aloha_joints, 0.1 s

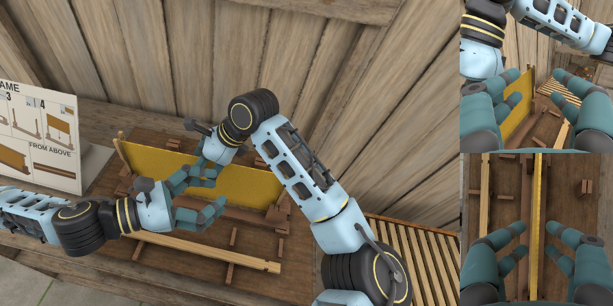R joints 83 33 -65 90 96 -88 52, 516 -55 207, 4 44 -90, 100 6 7, 24, tips 19 -20 131, 19 20 131, -19 20 131, -19 -20 131. L joints 59 34 -71 136 7 -42 149, 405 -111 282, 54 -84 -3, -84 -54 0, 40, tips 18 28 131, 19 -28 131, -19 -28 131, -19 28 131. Torso joints 671. Base. Camera 189 -160 679, 62 8 -78, 22 -97 7
[1.027, 0.594, -1.236, 2.380, 0.120, -0.735, 2.609, 0.36, 0.018, 0.028, 0.131, 0.019, -0.028, 0.131, -0.019, -0.028, 0.131, -0.019, 0.028, 0.131, 1.442, 0.577, -1.127, 1.564, 1.676, -1.544, 0.903, 0.22, 0.019, -0.020, 0.131, 0.019, 0.020, 0.131, -0.019, 0.020, 0.131, -0.019, -0.020, 0.131, 0.671, 0.000, 0.000, 0.000]

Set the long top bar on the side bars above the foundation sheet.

[1.064, 0.606, -1.250, 2.382, 0.180, -0.744, 2.590, 0.33, 0.018, 0.026, 0.131, 0.019, -0.025, 0.130, -0.019, -0.024, 0.130, -0.019, 0.024, 0.130, 1.450, 0.575, -1.124, 1.560, 1.681, -1.552, 0.906, 0.22, 0.019, -0.020, 0.131, 0.019, 0.020, 0.131, -0.019, 0.020, 0.131, -0.019, -0.019, 0.131, 0.671, 0.000, 0.000, 0.000]
